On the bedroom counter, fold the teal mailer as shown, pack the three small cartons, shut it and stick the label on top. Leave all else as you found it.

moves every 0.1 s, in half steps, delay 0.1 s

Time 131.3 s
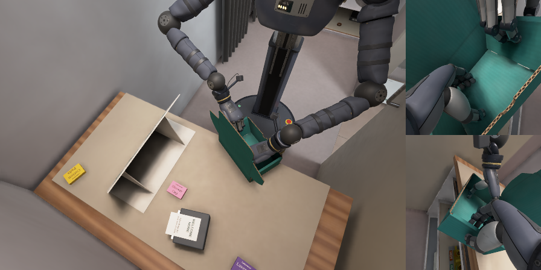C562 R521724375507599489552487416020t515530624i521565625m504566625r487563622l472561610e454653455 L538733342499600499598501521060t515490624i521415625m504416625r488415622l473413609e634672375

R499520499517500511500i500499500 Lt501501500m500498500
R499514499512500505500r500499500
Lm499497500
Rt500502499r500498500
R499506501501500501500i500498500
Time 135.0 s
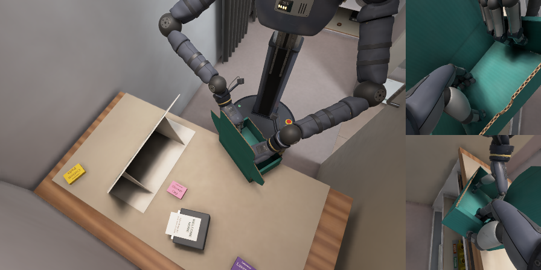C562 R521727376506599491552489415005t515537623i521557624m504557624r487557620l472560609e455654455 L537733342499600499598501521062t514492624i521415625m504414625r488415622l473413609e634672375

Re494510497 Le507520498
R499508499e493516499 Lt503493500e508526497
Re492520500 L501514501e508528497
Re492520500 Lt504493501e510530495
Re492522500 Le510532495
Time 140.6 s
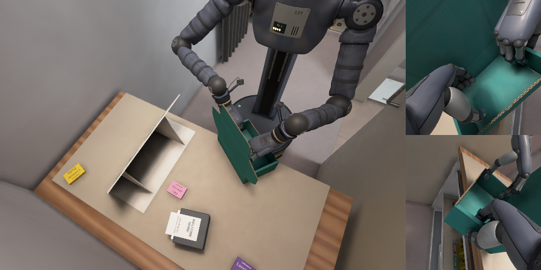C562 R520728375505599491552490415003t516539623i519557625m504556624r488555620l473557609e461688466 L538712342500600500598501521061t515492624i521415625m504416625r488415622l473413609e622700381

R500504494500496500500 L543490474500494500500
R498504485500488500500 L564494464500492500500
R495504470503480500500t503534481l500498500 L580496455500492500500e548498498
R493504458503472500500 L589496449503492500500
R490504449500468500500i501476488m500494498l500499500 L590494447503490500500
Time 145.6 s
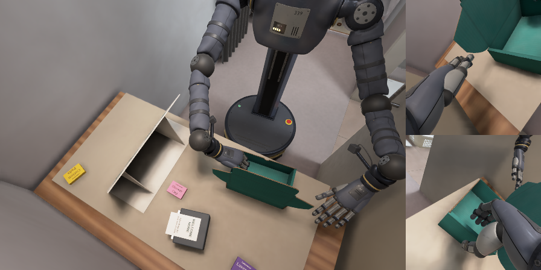C562 R516713330510599498597490478056t515511624i521584625m504581625r488582622l471584610e486665411 L599709291500600501579499561030t556396575i527357597m505347602r483355598l460377585e647687372

R504482498501506501500i500501500
R510494495500514500500r500501500l500501500e486502509
R512500492500524500500
R515502492501530501500 L500500500
R518502492503532500500
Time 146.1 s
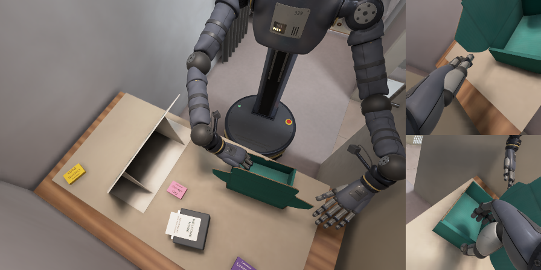C562 R518710329509600497593491465060t515509624i521585625m504585625r487585622l472587609e482666414 L599709291500600501579499561030t556396575i527357597m505347602r483355598l460377585e647687372

R515502492503532500500
R512500492501532501500
R510500495501534501500
R508500497504534501500
R507498498506534500500
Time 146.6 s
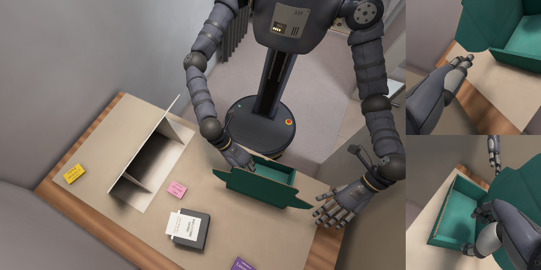C562 R522710327507600498578493437060t515509624i521585625m504585625r487585622l472587609e479669418 L599709291500600501579499561030t556396575i527357597m505347602r483355598l460377585e647687372

R507498498503534500500
R507500498503534500500e488498508
R507498498504534501500
R504498498504534501500
R504498498506532500500
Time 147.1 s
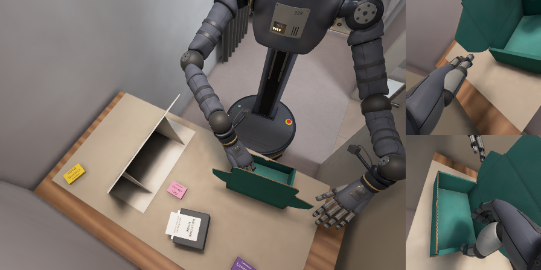C562 R523709327506600500554497416060t515509624i521585625m504585625r487585622l472587609e476669419 L599709291500600501579499561030t556396575i527357597m505347602r483355598l460377585e647687372

R506498497506534500500
R508498497503534500500
R507500498503534500500
R506500500504534501500
R506498500504534501500
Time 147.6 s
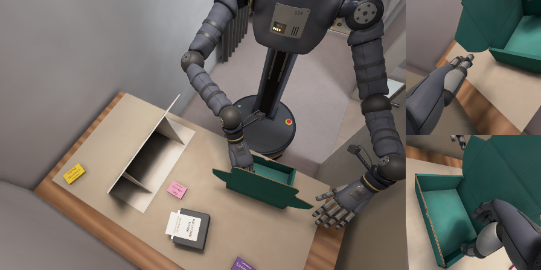C562 R525709326506600502524500403060t515509624i521585625m504585625r487585622l472587609e478669418 L599709291500600501579499561030t556396575i527357597m505347602r483355598l460377585e647687372

R507498498504532501500
R510500495504530501500
R510502493503526503500
R512504492500522503500
R514506491499520504500e521496484
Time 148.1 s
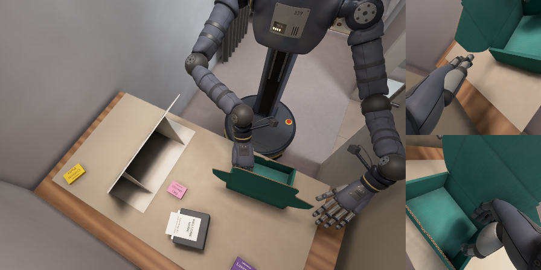C562 R527709325505600503496504400060t515509624i521585625m504585625r487585622l472587609e483670415 L599709291500600501579499561030t556396575i527357597m505347602r483355598l460377585e647687372

R517520488497518506500
R521536484496516507500
R518556487497510506500
R510570493
R501574499500502500500
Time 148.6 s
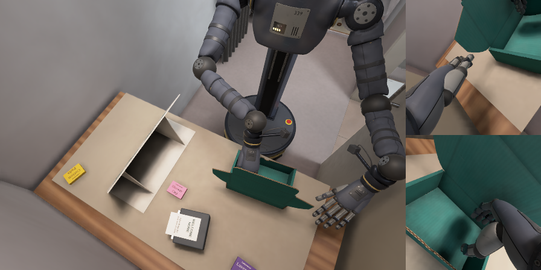C562 R531719321501600501482501402060t515509624i521585625m504585625r487585622l472587609e491674413 L599709291500600501579500561030t556396575i527357597m505347602r483355598l460377585e647688372

R499566501
R499554501
R501542501e510512504
R501530501e506504500
R500528503501500501500
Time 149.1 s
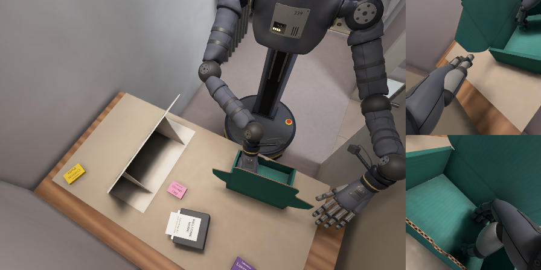C562 R532733321501600500481500402060t515509624i521584625m504584625r487585622l472587609e494677414 L599709291500600501579500561030t556396575i527357597m505347602r483355598l460377585e647687372

R500530503
Rm500501501 L497504494500500500500
hold
Rt501500501i501501501 L500504494
hold
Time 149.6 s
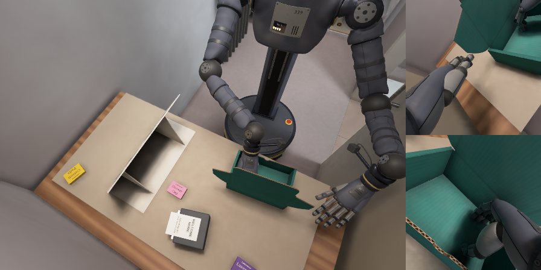C562 R532733321501600500481500402060t514509624i520584625m504584625r487585622l472587609e494677414 L599709292500600500579500561030t556396575i527357597m505347602r483355598l460377585e647688372

Rm500501502 L495502490500502500500
L488502481500506500500
L479504475500512500500
Ri501502500m500502501 L472504477500518500500
L474504492501516499500
Rt502500500 L481502515501510499500
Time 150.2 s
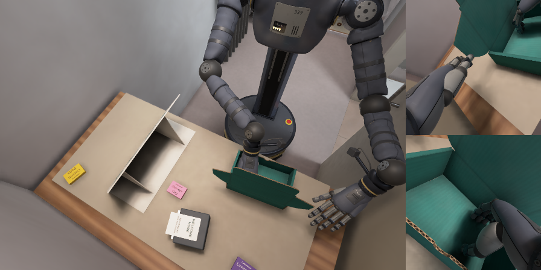C562 R532733321500600499481500402060t514509625i521584626m504583625r487585622l472587609e494677414 L594709288500600500585500552030t556396575i527357597m505347602r483355598l460377585e642684368

Rm500503501 L491502533
L497504544
L493504551
Rm501504501 L489504553
Rt503500500 L480504547500506500500i505498499
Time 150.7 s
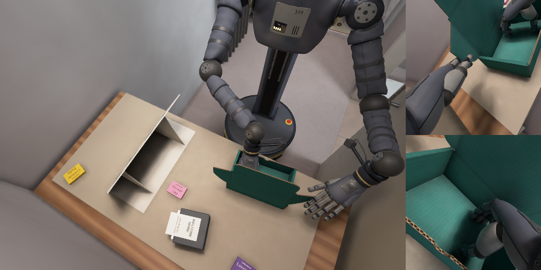C562 R532733321500600499481499402060t514509624i521584626m503584625r487585622l472587609e494677414 L593709300500600500586500551029t556396575i523358598m505347602r483355598l460377585e648690375

L472504539500510500500i505498499
Rt503500500i500502499 L464504524501518499500i505499499
L459504511503524500500i505501501
R497530503m501504501 L462502500503526500500i505499498
Ri500499501 L470502494501522499500i505498496
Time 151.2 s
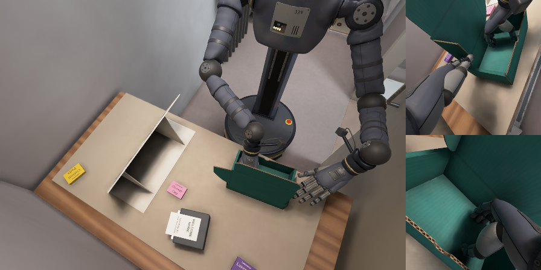C562 R532733321500600500481500402061t515509624i521586625m504584625r487585622l472587609e494677414 L585709308499600500592500538028t556396575i527359600m504347603r483355598l460377585e645691375

Li500499499
L497504497500500500500i498500500m504497496
Rt503501501i500498500m500505502 L511504500500490500500i497500499m504496496
L523504499500482500500i498499498m504496495
L527504495500482500500i499498497
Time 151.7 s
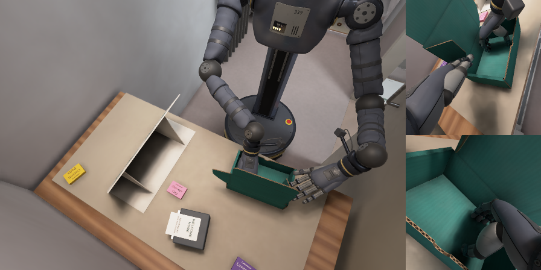C562 R532733321500600499481499402061t515509624i521586626m504584625r487585622l472587609e494677414 L584709308500600500593500538028t556396575i527359600m504348603r483355598l460377585e646692376

Ri500498500 L525504491500484500500
L524504489501486499500i500498498m499500501
L526504486501490499500m498501502
L525504485500494500500
Ri499499500 L521504487
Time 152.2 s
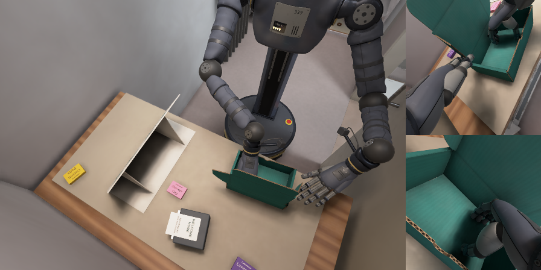C562 R532733321500600500481500402060t515509624i521584625m504584625r487585622l472587609e494677414 L592709307500600500587500549030t556396575i527356596m505346602r483355598l460377585e650692378

L512494490499498499500
L505480491496494499500
L501458493491488497500e500498497
Rm500505502 L500436494486484498500
Rt504501500 L494426497483482501500
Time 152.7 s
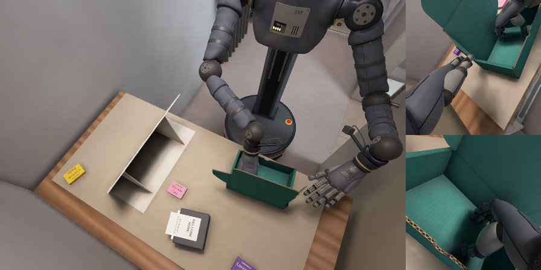C562 R532733321500600500482500402060t515509624i521584625m504584625r487585622l472587609e494677414 L594701305501600494583502555030t556396575i527356596m504347602r483355598l460377585e652691377

L487426505485484505500
Ri501500500 L469436515491492513500
L450450527496498519500
Rt504501501 L439460536499502524500
L435464541501504525500
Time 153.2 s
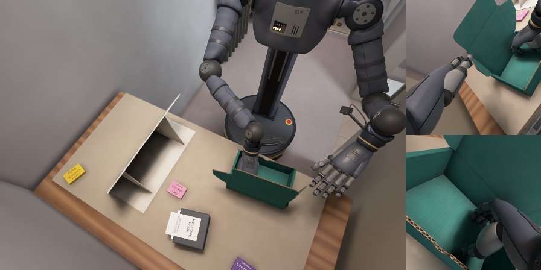C562 R532733321500600499482499402060t515509624i521584625m504584625r487585622l472587609e494677414 L586683310491598484577517562030t556396575i527356596m504347602r483355598l460377585e648692377

L433468534498506526500
L434470524497506524500e456520509
L438478502494504521500
L441490475486500517500
L453498462485498513500
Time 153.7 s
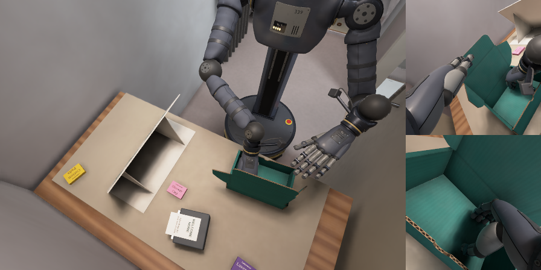C562 R532733321500600500482500402060t515509625i521584625m504584625r487585622l472587609e494677414 L568674317468593480573537557030t556396575i527356596m504347602r483355598l460377585e637696378

Rt504500500 L470502464488498508500
Rm499505502 L483506474
L494506486499500501500
L498504493
Rm500506502 L500504494500500500500
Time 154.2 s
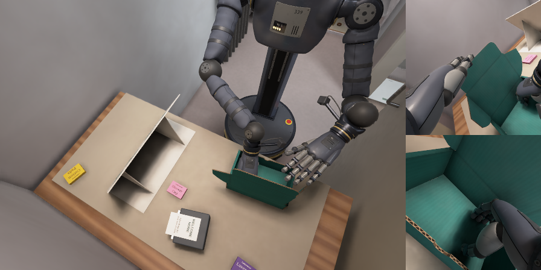C562 R532733321500600499482499402060t515509624i521584625m504584625r487585622l472587609e494677414 L562674311464589473570545555030t556396575i527356596m504347602r483355598l460377585e635697378

hold
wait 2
L498506490
L498508490
hold
hold
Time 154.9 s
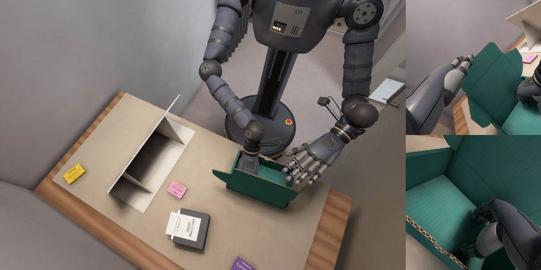C562 R532733321500600499482499402060t515509624i521584625m504584625r487585622l472587609e494677414 L562674311464589473570545555030t556396575i527356596m504347602r483355598l460377585e635697378

L497504492
L494506480
Rm499506501 L489508468
Rt505500500 L483516457
L481522453
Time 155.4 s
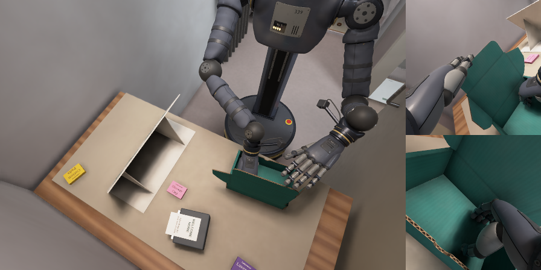C562 R532733321500600499482499402060t515509624i521584625m504585625r487585622l472587609e494677414 L560675307464589473570545555030t556396575i527356596m504347602r483355598l460377585e633695376

L489524471
Rt505500501i500501500 L500522494
L509520517
Ri499501500 L515514531
Rm500506502 L517514538
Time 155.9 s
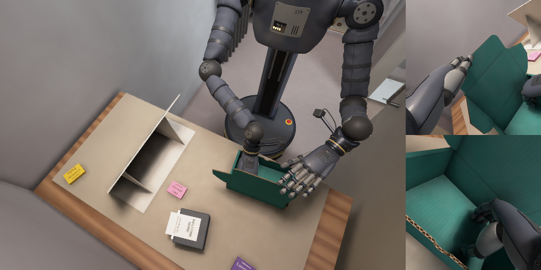C562 R532733321500600500482500402060t515509624i521584625m504585625r487585622l472587609e494677414 L560680306464589473570545555030t556396575i527356596m504347602r483355598l460377585e634698379

L517514540
L516520539m501500500
L514526535m500501500e517524535
L514534529
Ri501500500 L511542526m500503504
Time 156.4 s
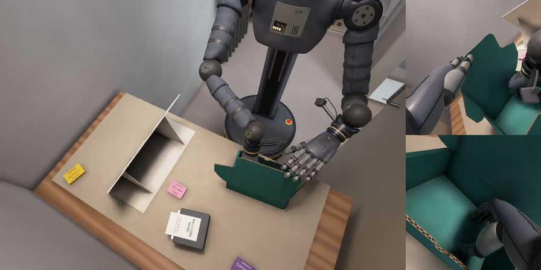C562 R532733321500600500482500402060t515510625i520585625m504585625r487585622l472587609e494677414 L565683318463588471570547554032t556396575i527356596m504344598r482353595l460377585e640704389

L509552519m500505506r500504504
Rt505499500 L506560514m500506508r500504505
L504570507m500508511r500507509
Rt505497500 L501578499m500510513r500509511
Rm499504501 L495574490m499510512r500509511
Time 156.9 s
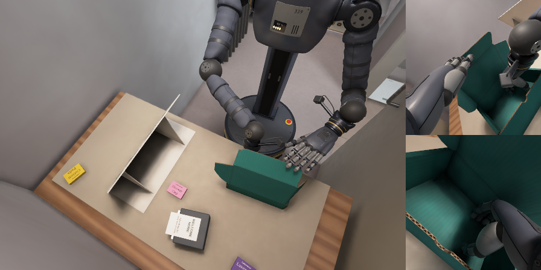C562 R532733321500600499482499402059t515511624i521584625m504586625r487585622l472587609e494677414 L568693324462587469569549553032t556396575i527356596m505343597r483352594l460377585e645709400

Rm499504501 L494562486
Rm499505502 L495548487m499506506r499505506
L495532487r499503504
Rt505498501 L498506490
L500484494e490498488
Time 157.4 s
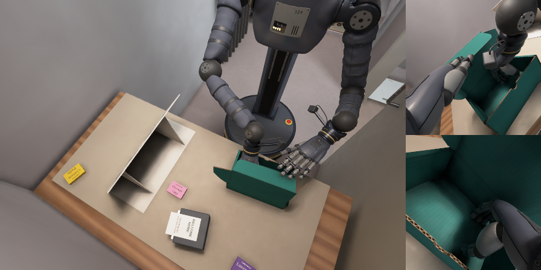C562 R532733321500600499482499402060t515509624i521585625m504585625r487585622l472587609e494677414 L567703323463588471570547554028t556396575i527356596m504350605r482357600l460377585e646710402

L498468496r499502501
Rt505498500 L498464496m499501501r499501500
L498464493m499500500r500499499
L498468490m499499499r500498498
L497472492m499499499r500497497
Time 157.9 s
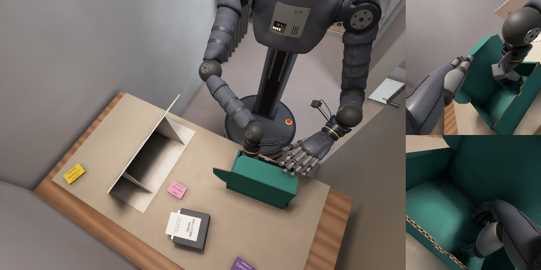C562 R532733321500600499482499402060t515509624i521585625m504584625r487585622l472587609e494677414 L567693323464589472570546555028t556396575i527356596m504350606r482358600l460377585e643708396

L498476493m499498499
L501480501m500498498
L505482510m501498498
L506490511m501497497r501500499
Rm500506501 L505496510m501497496
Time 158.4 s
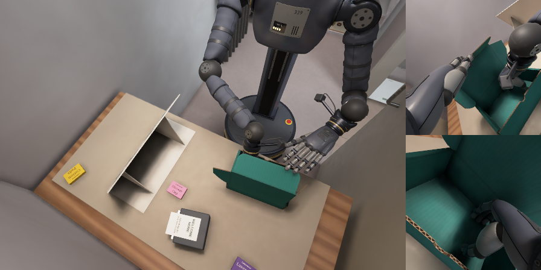C562 R532733321500600499482499402060t515509624i521585625m504584625r487585622l472587609e494677414 L568686325464589472570545555029t556396575i527356596m504349605r482355598l460377585e644706394

Lm500498497
L498502496
hold
Rt505499501
Li500501501
